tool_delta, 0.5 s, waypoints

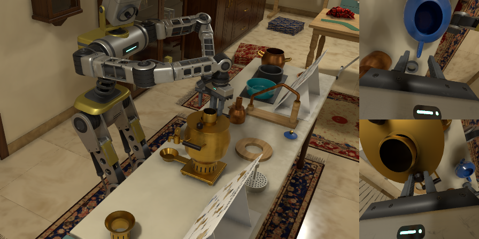R 190 788 1360, 0 100 0, -62 0 79, 25. L 181 962 1715, 0 100 1, -88 -1 47, 48. Base. Camera 1056, 3 52 85, 100 -5 0

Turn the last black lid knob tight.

R500503498500500486475 L500501500 B500500500
